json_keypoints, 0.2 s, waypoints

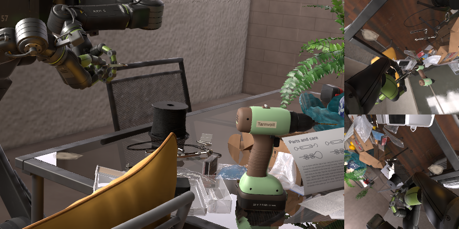R 467 -42 248, -11 99 10, 22 12 -97, 0, tips 15 41 124, 17 52 125, 6 45 63, -10 42 56, -22 42 51. L 467 8 241, 100 3 3, -4 13 99, 0, tips 18 -36 106, 20 -52 108, 6 -45 62, -10 -43 56, -22 -41 51. Camera 1436 -1062 481, -57 78 -24, 80 60 7
{"right": {"points": [480.0, -160.7, 236.6, 464.4, -43.2, 257.8, 468.8, -40.8, 238.5], "thumb": [14.8, 41.5, 123.9], "index": [16.6, 52.1, 125.0], "middle": [6.2, 44.7, 62.9], "ring": [-9.6, 42.0, 56.5], "little": [-21.9, 41.6, 51.0]}, "left": {"points": [346.8, 5.1, 237.6, 466.4, 9.4, 251.4, 467.1, 6.8, 231.6], "thumb": [17.5, -35.9, 106.4], "index": [20.2, -52.5, 108.1], "middle": [6.4, -45.3, 62.3], "ring": [-10.3, -43.1, 55.6], "little": [-21.9, -41.5, 50.9]}}

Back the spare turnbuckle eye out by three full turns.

{"right": {"points": [494.2, -160.1, 244.5, 461.8, -44.8, 256.6, 473.9, -41.5, 241.0], "thumb": [16.8, 50.5, 120.8], "index": [18.7, 42.5, 121.2], "middle": [6.2, 44.7, 62.8], "ring": [-10.6, 42.8, 55.6], "little": [-21.5, 41.7, 50.8]}, "left": {"points": [346.8, 5.3, 237.5, 466.3, 9.6, 251.4, 467.0, 7.0, 231.2], "thumb": [18.3, -47.5, 99.8], "index": [20.9, -41.7, 101.0], "middle": [6.4, -45.4, 62.3], "ring": [-10.6, -43.5, 55.4], "little": [-21.4, -41.1, 51.3]}}
